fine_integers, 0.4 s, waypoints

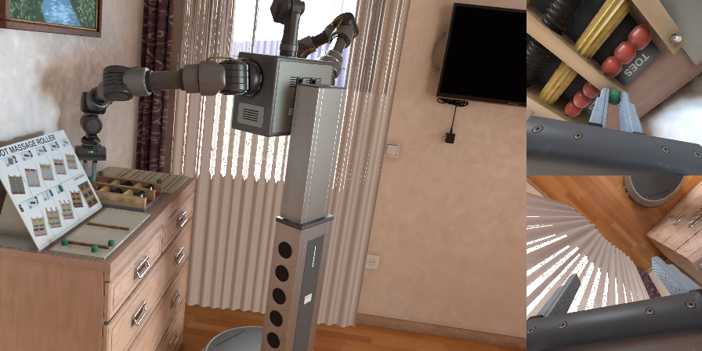R 346 -450 347, 0 0 -100, 0 100 0, 110. L 582 452 67, 0 0 -100, 44 90 0, 17. Base. Camera -1061 1475 601, 60 -76 -24, -76 -64 11
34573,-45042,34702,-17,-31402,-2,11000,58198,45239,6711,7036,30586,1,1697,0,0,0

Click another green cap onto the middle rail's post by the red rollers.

34444,-45105,34729,-18,-31418,-11,11000,58230,45220,7088,7030,30567,12,2797,-2,3,4
